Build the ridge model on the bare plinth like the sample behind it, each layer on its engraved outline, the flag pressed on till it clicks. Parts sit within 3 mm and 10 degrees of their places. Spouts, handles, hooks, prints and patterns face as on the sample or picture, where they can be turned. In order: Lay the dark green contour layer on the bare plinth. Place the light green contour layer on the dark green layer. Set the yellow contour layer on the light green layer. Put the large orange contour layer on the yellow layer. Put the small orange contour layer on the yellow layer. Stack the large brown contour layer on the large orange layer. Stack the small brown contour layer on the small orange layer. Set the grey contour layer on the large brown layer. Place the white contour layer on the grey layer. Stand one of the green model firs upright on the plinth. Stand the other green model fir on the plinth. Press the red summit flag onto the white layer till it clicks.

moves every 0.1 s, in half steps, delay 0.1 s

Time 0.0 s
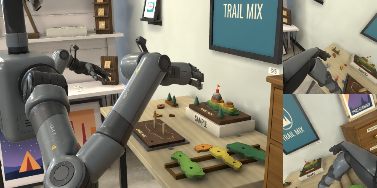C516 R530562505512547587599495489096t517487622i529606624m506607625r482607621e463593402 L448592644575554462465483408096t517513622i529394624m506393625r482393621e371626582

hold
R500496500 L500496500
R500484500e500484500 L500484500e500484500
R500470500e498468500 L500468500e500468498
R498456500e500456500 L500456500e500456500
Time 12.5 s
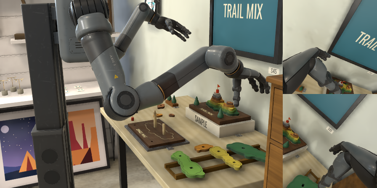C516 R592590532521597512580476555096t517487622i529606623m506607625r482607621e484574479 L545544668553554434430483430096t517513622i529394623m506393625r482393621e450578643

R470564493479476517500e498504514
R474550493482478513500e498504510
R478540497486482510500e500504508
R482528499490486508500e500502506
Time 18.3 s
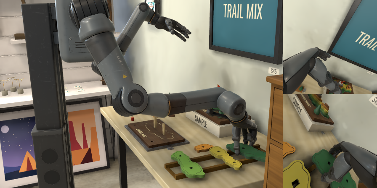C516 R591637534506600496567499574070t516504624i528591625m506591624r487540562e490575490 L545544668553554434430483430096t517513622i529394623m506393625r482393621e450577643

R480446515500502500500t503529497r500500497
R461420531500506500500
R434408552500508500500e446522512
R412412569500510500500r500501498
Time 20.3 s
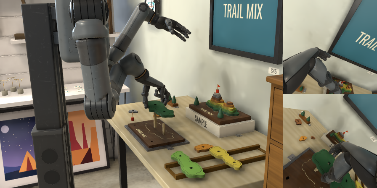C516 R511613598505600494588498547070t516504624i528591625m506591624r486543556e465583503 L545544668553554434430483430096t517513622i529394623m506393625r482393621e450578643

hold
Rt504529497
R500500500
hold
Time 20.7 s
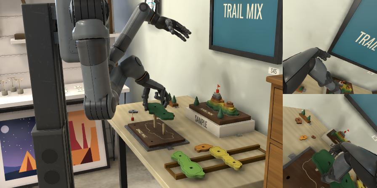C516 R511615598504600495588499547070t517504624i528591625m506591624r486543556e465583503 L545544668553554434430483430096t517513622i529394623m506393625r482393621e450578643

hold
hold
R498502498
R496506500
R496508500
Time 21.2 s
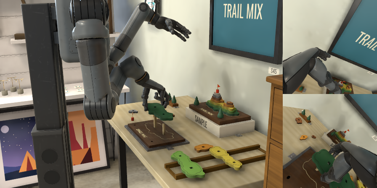C516 R511616598504600495588499547070t518504624i528591625m506591624r486543556e465583502 L545544668553554434430483430096t517513622i529394623m506393625r482393621e450578643

R498510500498500498500
R500510500t501529497i499484500
R500510500
R500510500
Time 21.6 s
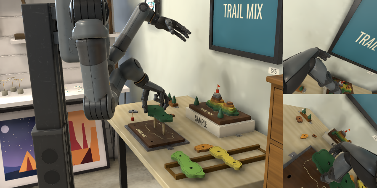C516 R511618598505600494588498547070t517504624i528591625m506591624r486543556e464583502 L545544668553554434430483430096t517513622i529394623m506393625r482393621e450578643

R498510500
R498510500
R500510500
R500512500
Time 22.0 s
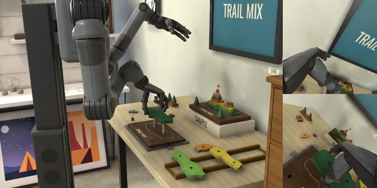C516 R511620598505600494588498547070t516504623i528591625m506591624r486543556e464583502 L545544668553554434430483430096t517513622i529394623m506393625r482393621e450578643

R500512500
R500512500
R500510500
R500510500
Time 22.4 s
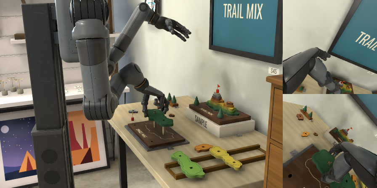C516 R511623598505600494588498547070t516504623i528591625m506591624r486543556e464583502 L545544668553554434430483430096t517513622i529394623m506393625r482393621e450578643

R500510500
R500510500
R500510500
R500510500
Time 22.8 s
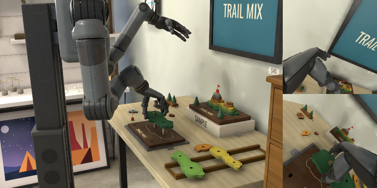C516 R511625598505600494588499547070t516504623i528591625m506591624r486543556e464583502 L545544668553554434430483430096t517513622i529394623m506393625r482393621e450578643

R500510500
R500510498
R500510500
R500510500
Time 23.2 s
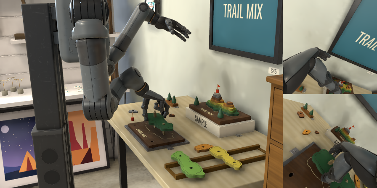C516 R511627597505600494588499547070t516504623i528591625m506591624r486543556e464583501 L545544668553554434430483430096t517513622i529394623m506393625r482393621e450578643

R500510500
R500510500
R500510500
R500510500
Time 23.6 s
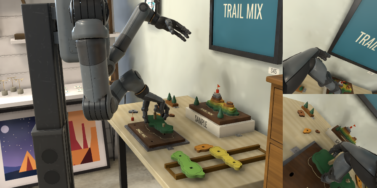C516 R511630598505600494588498547070t516504623i528591625m506591624r486543556e464583501 L545544668553554434430483430096t517513622i529394623m506393625r482393621e450578643

R500510500
R500512500
R500512500
R500510500t504529497
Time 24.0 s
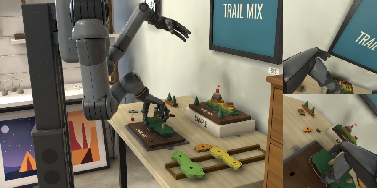C516 R511632598505600494588498547070t516504623i528591625m506591624r486543556e464583501 L545544668553554434430483430096t517513622i529394623m506393625r482393621e450578643

R500510500
R500510500
R500510500
R500510500
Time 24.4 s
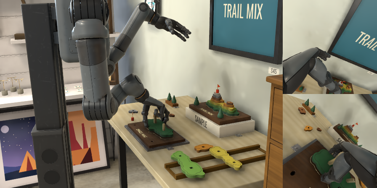C516 R511635598505600494588498547070t517504623i528591625m506591624r486543556e464583501 L545544668553554434430483430096t517513622i529394623m506393625r482393621e450578643

R500512500
R500510500
hold
hold
R498502500t501518500i499491501m500492500
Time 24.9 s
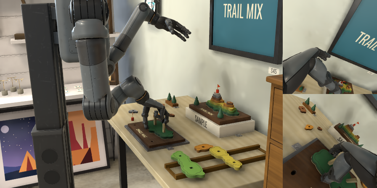C516 R511636598505600494588499547070t517504623i528591625m506591624r486543556e464583502 L545543668553554434430483430096t517513622i529394623m506393625r482393621e450577643

R498500500t500503500i500498500m500499500
R500498500t500499500i500501500m500501500
Rt500498500i500501500m500501500
Rt501498500i500502500m500502500
Rt500498500i500502500m500502500
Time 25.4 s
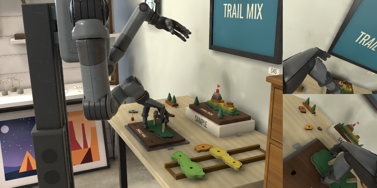C516 R511636598505600494588499547075t517501623i528593625m506592624r486543556e464583502 L545544668553554434430483430096t517513622i529394623m506393625r482393621e450578643

Rt500493500i501506500m500506500r500499503
Rt500495500i500504500m500504500r500498506
Rt500497500i500501500r500497506
R500498498t500501500r500498507
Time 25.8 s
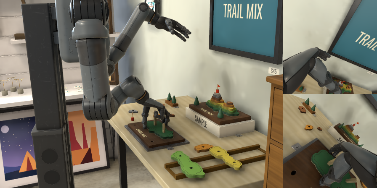C516 R511636598505600494588498547086t517495623i528598625m506597625r487542560e464583502 L545544668553554434430483430096t517513622i529394623m506393625r482393621e450578643

R500488494i500499500e506500492
R504478486t500504500i500497500m500497500r500500504
R511476462502504502500t500506501
R520482433502508502500t500502500i500498500m500498500
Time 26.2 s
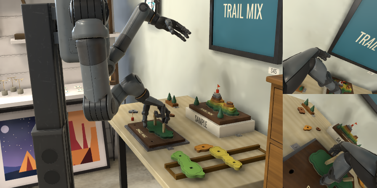C516 R511633595505600494588498547081t517498623i528595625m506596625r487540566e465583500 L545544668553554434430483430096t517513622i529394623m506393625r482393621e450578643

R527490405502512502500m500499500
R532498385502514500500e483480411
R534502377502516500500e485472404
R536500377502516502500
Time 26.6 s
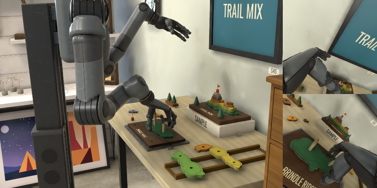C516 R517631574504600496592498538078t517499623i528594625m506595625r487540567e461580485 L545544668553554434430483430096t517513622i529394623m506393625r482393621e450578643

R536500377502516502500
R534500379502516502500
R534500379502516500500e483448421
R534500377502516500500
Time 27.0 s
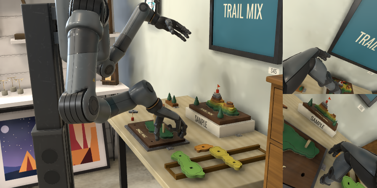C516 R525631547502600498596499527079t517499623i528594625m506594625r487540567e456572466 L545544668553554434430483430096t517513622i529394623m506393625r482393621e450578643

R536502375502514500500
R536502377502514500500
R534500379502516500500e488436444
R532500381502516500500
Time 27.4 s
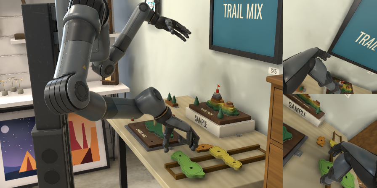C516 R532631520502600500599498516079t517499623i528594625m506594625r487540567e453559451 L545544668553554434430483430096t517513622i529394623m506393625r482393621e450578643

R528500395502514500500
R523500415502510500500
R516500445502506500500
R507502474500504500500
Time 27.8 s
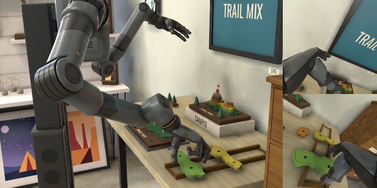C516 R538631500502600502600498507079t517499623i528594625m506594625r487540567e451547443 L545544668553554434430483430096t517513622i529394623m506393625r482393621e450578643

R502504492
R500508498
hold
hold
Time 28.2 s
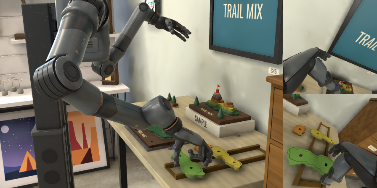C516 R538632498502600502600498506079t517499623i528594625m506594625r487540567e451546442 L545544668553554434430483430096t517513622i529394623m506393625r482393621e450578643

hold
R500500502
hold
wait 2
R500508500
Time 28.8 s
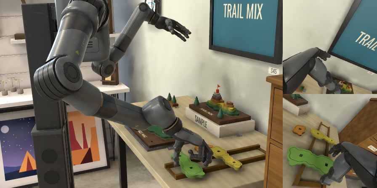C516 R538632498502600502600498506079t517499623i528594625m506594625r487540567e451547442 L545544668553554434430483430096t517513622i529394623m506393625r482393621e450578643

R500514500
R502520500
R502522500t500504500i500497500m500497500
R500518502t500506500i499495500m500495500
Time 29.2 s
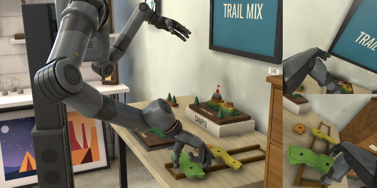C516 R538635498502600502600498506079t517499623i528594625m506594625r487540567e450549444 L545544668553554434430483430096t517513622i529394623m506393625r482393621e450578643

R500510500t500506500i499495500m500495500
R500504500t500506500i499494500m500495500
Rt500506500m500495500
Rt500505500i499494500m500495500
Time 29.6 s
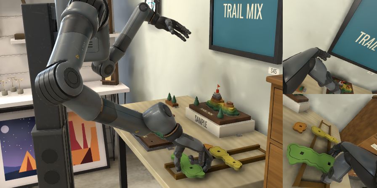C516 R539637498502600502600498506068t517505623i528591624m506589625r487540567e450550445 L545544668553554434430483430096t517513622i529394623m506393625r482393621e450577643

Rt500500501i499494500m500501500
R498502498i499494500m500501500
Ri499494500
Rt500498500i499494501
Rt500497499i499494500
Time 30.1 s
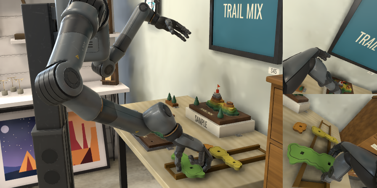C516 R539637498502600502600498506065t517506624i527586624m506589625r487540567e450550445 L545544668553554434430483430096t517513622i529394623m506393625r482393621e450578643

hold
hold
Rt500499500i499495500
hold
Ri499495500
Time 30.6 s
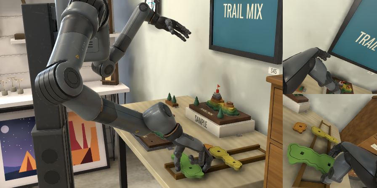C516 R539637498502600502600498506067t516502623i527583624m506589625r487540567e450550445 L545544668553554434430483430096t517513622i529394623m506393625r482393621e450578643

R498502498i500495500
R498500498t501506500i500498500m500498500
Rt501517500i499493500m500493499r500500498
Rt501527499i499489499m500488499r500500497
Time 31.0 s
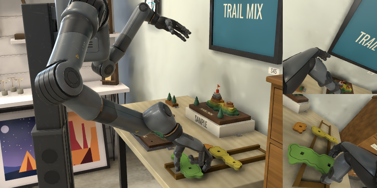C516 R539637498502600502600498506065t517503623i527581625m506588625r487540567e450550445 L545544668553554434430483430096t517513622i529394623m506393625r482393621e450578643

Rt501528498i499485498m500488498
Rt502529497i499482498m500487498r500500497
Rr500500497
hold
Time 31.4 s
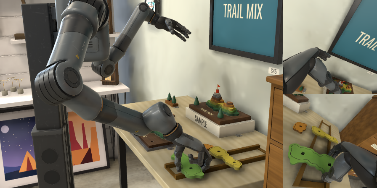C516 R539637498502600502600498506060t516507624i527581625m506585624r487540563e450550444 L545544668553554434430483430096t517513622i529394623m506393625r482393621e450578643

R500498500r500500497
R498490500e508488492
R498474504500496500500e512478486
R496446514500486500500t504529496r500501497
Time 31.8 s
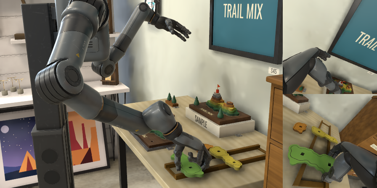C516 R538635498502600502600498506060t515506624i527581625m506584624r487540560e451549444 L545543668553554434430483430096t517513622i529394623m506393625r482393621e450577643

R493420528500472500500
R488408548500454500500
R482414565500440502500
R480440571500434502500r500501499
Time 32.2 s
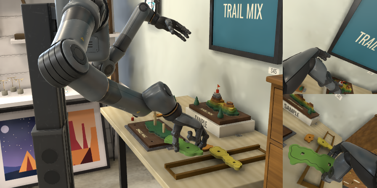C516 R536618506502600502595498532060t516507624i527581625m506584624r487541557e456536437 L545543668553554434430483430096t517513622i529394623m506393625r482393621e450577643

R480466573500430502500
R479484575500428500500
R479494575502428500500
R479500575502430502500
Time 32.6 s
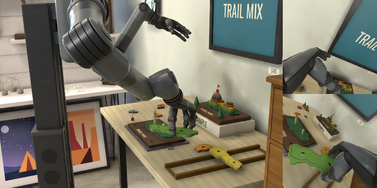C516 R532612522501600501566499575060t517507624i527581625m506584624r486542556e472525434 L545544668553554435430483430096t517513622i529394623m506393625r482393621e450577643

R481500575500430502500
R481500577500428500500
R481500577502428500500
R479500577502428502500
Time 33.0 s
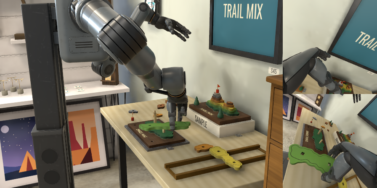C516 R528612538500600501520499598060t517507624i527581625m506584624r486542556e490524439 L545544668553554435430483430096t517513622i529394623m506393625r482393621e450577643

R479500577500428502500
R479498577500428502500
R479498577500428500500
R479498577500428500500
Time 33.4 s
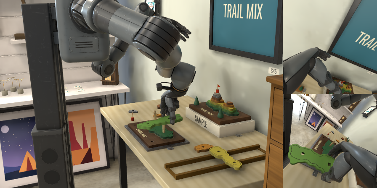C516 R523612555499600501467498595060t517507624i527581625m506584624r486542556e510526452 L545544668553554435431483430096t517513622i529394623m506393625r482393621e450577643

R477500577500428500500
R479498577500428500500e562522608
R479498575500430500500e552520614
R479500575500430500500e542518623
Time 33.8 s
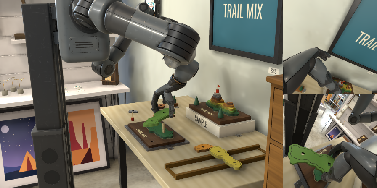C516 R519611571499600501423499564060t517507624i527581625m506584624r486542556e525531473 L545544668553554435431483430096t517513622i529394623m506393625r482393621e450578643

R479500575500430500500
R479498575500430500500
R479498575500432500500
R480498567500438500500
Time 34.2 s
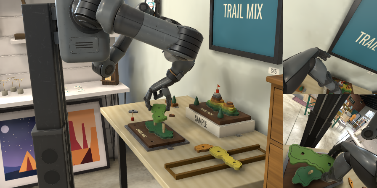C516 R514612587498600500401498517060t517507624i527581625m506584624r486542556e532535500 L545544668553554435431483430096t517513622i529394623m506393625r482393621e450578643

R484500555500448500500
R489502534500468500500
R495504516502484498500
R500512504502494498500
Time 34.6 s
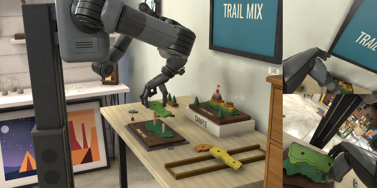C516 R511612598498600499401498485060t517507624i527581625m506584624r486542556e530536522 L545544668553554434430483430096t517513622i529394623m506393625r482393621e450578643

R500518500e496502510
R500514498
hold
Rt502528497i499482497r500501500
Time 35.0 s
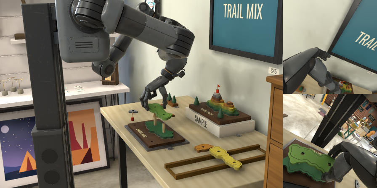C516 R511615598499600500401499483060t517507624i527581625m506584624r486542556e529537524 L545544668553554435430483430096t517513622i529394623m506393625r482393621e450578643

R500500500
hold
hold
hold
hold
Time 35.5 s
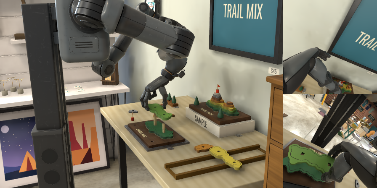C516 R511615598499600500401499483060t516506624i527581625m506584624r486543556e529537524 L545544668553554434430483430096t517513622i529394623m506393625r482393621e450578643

R498502500498500500500
R496506500
R496508500498500500500
R498510500498500500500
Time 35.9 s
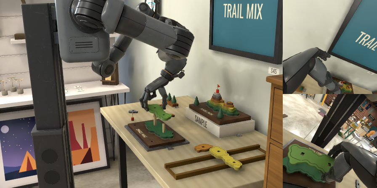C516 R510616598499600499401498483060t516506624i527581625m506584624r486543556e529537524 L545544668553554434430483430096t517513622i529394623m506393625r482393621e450578643

R500510500
R500510500
R500510500
R500510500
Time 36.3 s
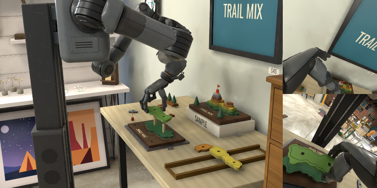C516 R510618598499600498401498483060t516506624i527581625m506584624r486543556e528538525 L545544668553554434430483430096t517513622i529394623m506393625r482393621e450578643

R500510500
R500510500
R500510500
R500510500
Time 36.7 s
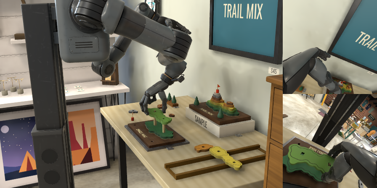C516 R510620598499600498401498483060t516506624i527581625m506584624r486543556e527539526 L545544668553554434430483430096t517513622i529394623m506393625r482393621e450578643

R500510500
R500510500
R500510500
R500510500
